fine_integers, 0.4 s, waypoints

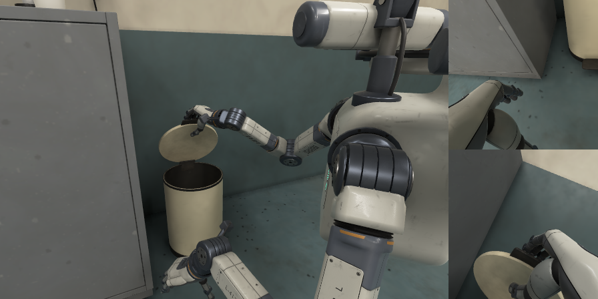R 584 -253 553, 68 -17 -71, 59 -44 67, 45, tips 15 17 125, 21 76 125, 4 77 125, -13 77 122, -28 79 109. L 390 127 230, -7 -13 -99, -99 8 6, 96, tips 15 12 123, 21 -106 124, 4 -106 125, -13 -107 122, -28 -104 102. Camera 138 546 817, 33 -87 -36, -93 -36 1
58398,-25297,55302,21711,12413,7377,4472,1483,1678,12455,2113,7600,12484,392,7699,12529,-1257,7710,12164,-2780,7887,10916,39035,12661,22970,20398,-21953,685,9600,1507,1198,12309,2109,-10565,12424,401,-10618,12530,-1254,-10691,12154,-2814,-10436,10222

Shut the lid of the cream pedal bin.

53885,-20036,49230,19596,12411,7832,4465,1541,1706,12391,2113,7607,12482,389,7642,12472,-1287,7694,12201,-2794,7924,10940,39032,12656,22966,20400,-21954,684,9600,1506,1198,12309,2111,-10565,12424,401,-10618,12530,-1255,-10692,12154,-2815,-10436,10223
